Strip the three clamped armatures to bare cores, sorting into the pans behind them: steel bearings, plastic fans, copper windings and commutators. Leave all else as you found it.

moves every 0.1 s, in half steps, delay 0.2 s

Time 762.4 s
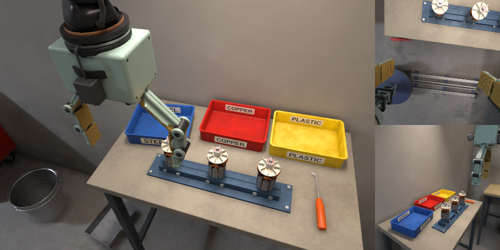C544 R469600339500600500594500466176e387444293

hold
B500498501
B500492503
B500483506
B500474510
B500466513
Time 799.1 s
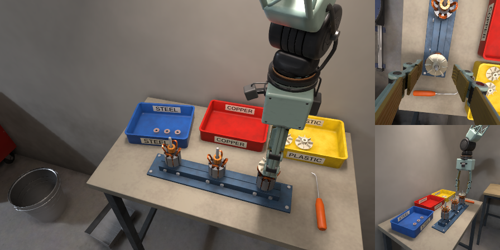C544 R547636359501600501533499594070e492464297

hold
hold
hold
R501500502500500500460
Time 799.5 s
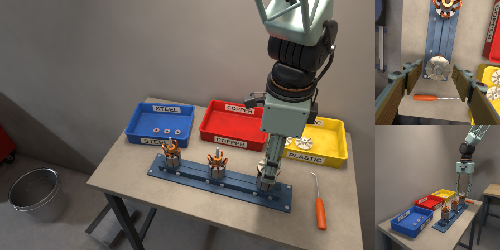C544 R547640359500600500533500594071e494468299

R500500500500500500460
R500500500500500500460
R500500500500500500460
R500500500500500500460
R500500500500500500490
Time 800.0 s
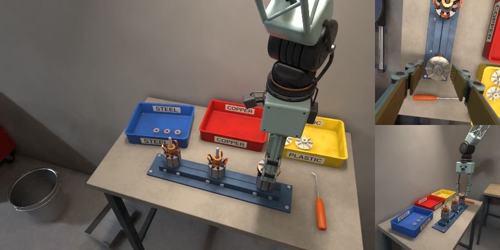C544 R547640359500600500533500594056e494468299

R500498500500500500490
R500486500500500500490
R500468500
R499436498
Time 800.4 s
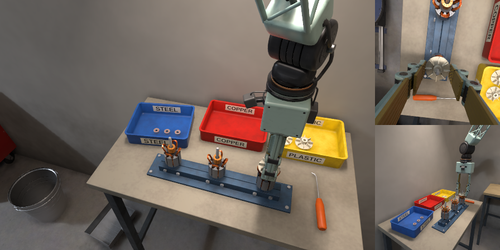C544 R547640359500600500533500594054e494468299

R500424500
R508430506
R521444514
R551476534
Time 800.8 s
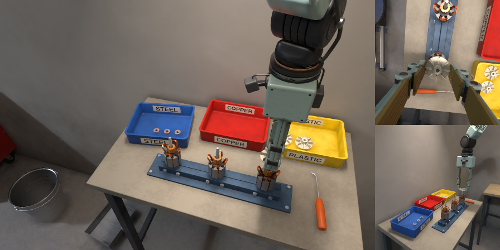C544 R547627359501600501533499594054e490462295

R575502552
R591528561
R591540561
R591548561
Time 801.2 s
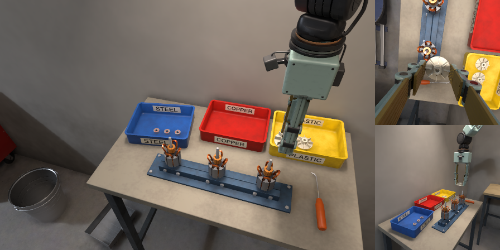C544 R558623367499600499533501594054e493465296

R588554560
R588560558
R586562559
R583568558
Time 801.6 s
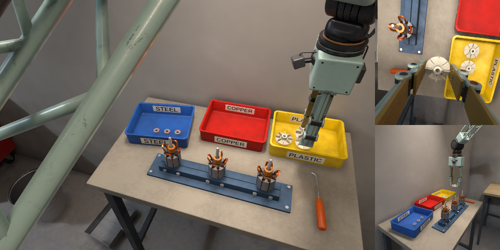C544 R577632379498600498533502594054e506484306

R580572554
R577580551
R572586548
R559590540
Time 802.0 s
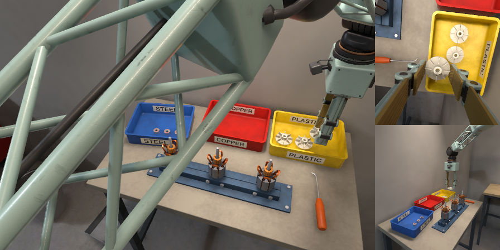C544 R593645391498600498533502594054e518508315

R546590532
R527576519
R513556508
R503528501
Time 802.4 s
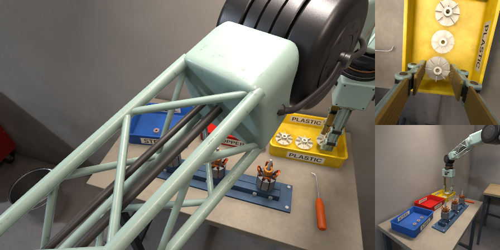C544 R604662398499600499533502594054e526535321

hold
hold
hold
R500502500501500502512
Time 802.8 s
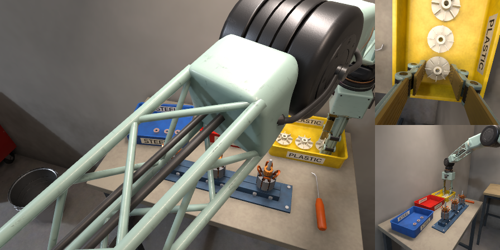C544 R605667399500600500533500594054e527539321

hold
hold
hold
R500498500
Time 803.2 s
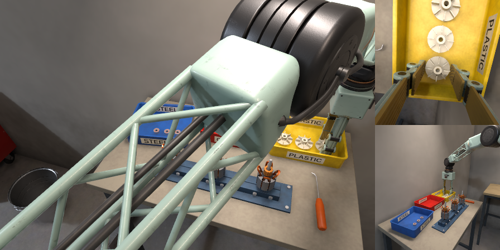C544 R605668399500600501533500594065e527540321

R500480500
R497460499
R486436488
R471428476498500501467
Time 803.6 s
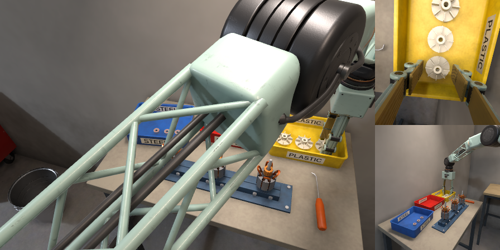C544 R605667399500600501533500594067e527539321

R456424461
R445428452
R436436445
R431440442
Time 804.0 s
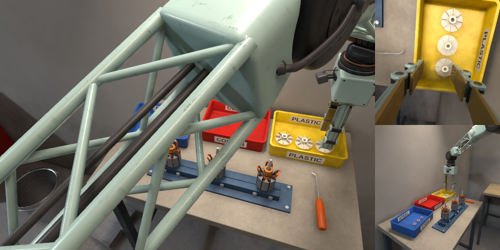C544 R598651393501600501533499594059e523521317

R429446441
R426450438
R426456438497500503500
R425464436
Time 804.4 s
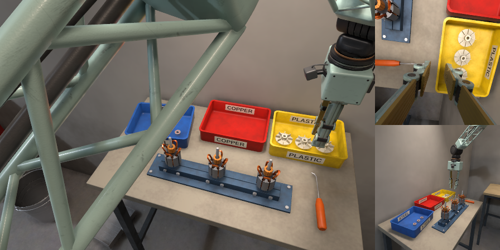C544 R584639381501600502533498594034e513495309

R423474434
R422484432
R425506436
R431528442
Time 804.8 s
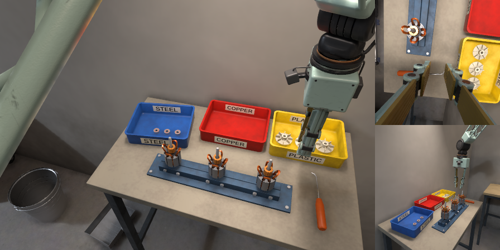C544 R568632367502600502533498594034e503476300

R451556459
R474570477
R491564492
R497544499
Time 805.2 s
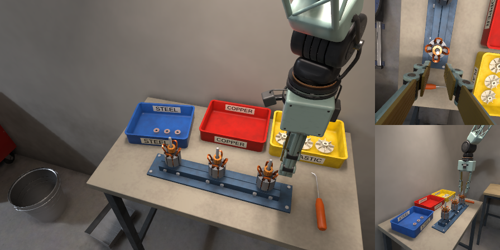C544 R556639356501600501533498594034e498468296

R500520500
hold
hold
hold
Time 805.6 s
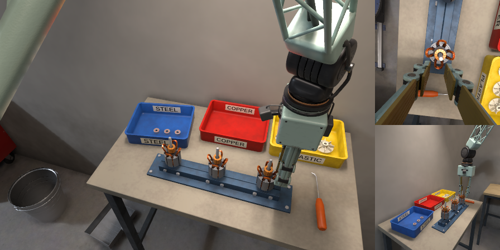C544 R555647356500600500533500594034e501473299

R500502500500500500467
hold
hold
hold
hold
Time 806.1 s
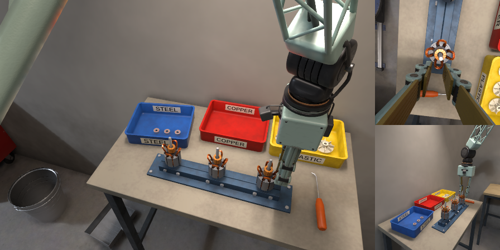C544 R555647356500600500533500594021e501474300

hold
R500498500
R500486500
R500470500
R500440500
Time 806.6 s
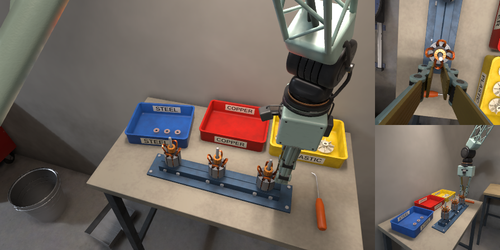C544 R555647356500600500533500594017e501474300

R500422500
R500402500
R501396502
R497402516499500504500
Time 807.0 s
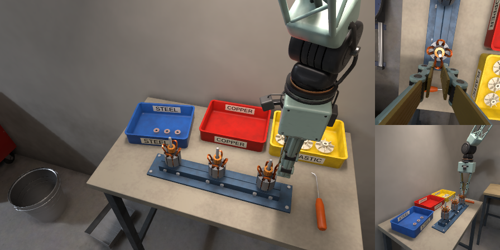C544 R555637356501600501533499594017e498468296

R494420535500500506500
R489454564
R485486586500500506500
R481518600
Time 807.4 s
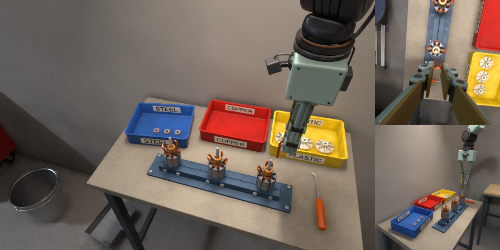C544 R555617359499600501533499594017e491460291

R484538602504500505500
R483552598506500505500
R484558595506500505500
R483564591506500505500
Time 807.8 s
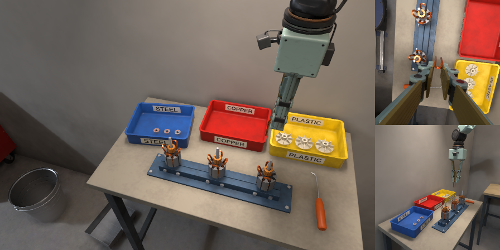C544 R552616375496600500533502594017e492469302

R484568589506500505500
R485574585508500504500
R485576585508500504500
R486578580
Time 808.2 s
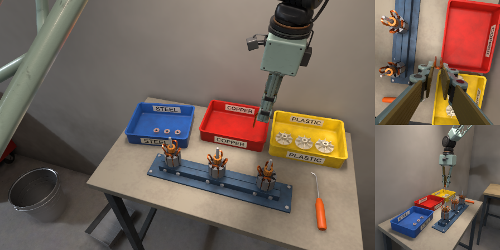C544 R548629397492600501533502594017e494484316

R486580576505500503500
R488582567505500503500
R490580556506500505500
R492566534
